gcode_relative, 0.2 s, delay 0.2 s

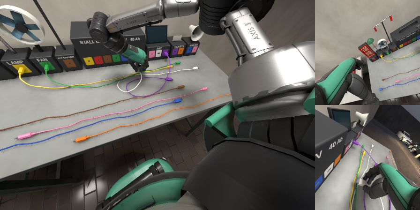R 547 -245 51, 9 -9 -99, -35 -94 6, 8, tips 13 36 123, 24 61 126, 5 58 123, -10 43 56, -22 41 51. L 410 259 440, 0 0 -100, -100 0 0, 96, tips 15 12 123, 21 -106 124, 4 -106 125, -13 -107 122, -28 -104 102. Base. Head -34 46. Camera 154 -45 389, 41 -39 -82, -55 -82 12

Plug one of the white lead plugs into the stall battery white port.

T1 G91 G1 X16.4 Y-2.0 Z0.4 A0.0 B0.0 C-1.3 S0.0
